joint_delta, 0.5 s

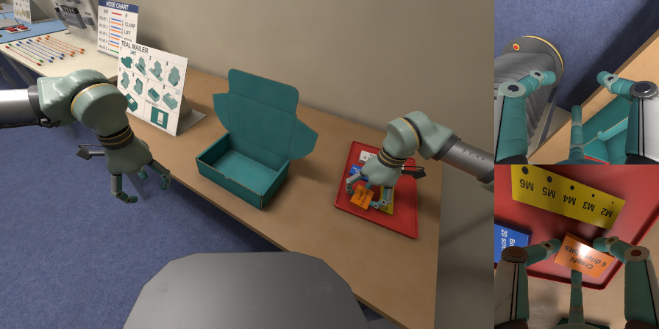R joints 68 62 -72 105 -136 110 47, 457 -366 822, 0 0 -100, -75 66 0, 52, tips 0 -33 146, 30 17 146, -30 17 146. L joints 109 53 -108 121 -112 99 66, 415 251 927, -1 0 -100, 86 50 -1, 66, tips 0 41 146, 36 -21 147, -35 -20 147. Torso joints 304. Base. Head -1 47. Camera 105 -1 1339, 68 -1 -73, -1 -100 0

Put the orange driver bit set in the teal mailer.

R584507497515511587464485t500502499i494497498m507497498 L500500500501500500501501t500500500i500500500m500500500 B500500500
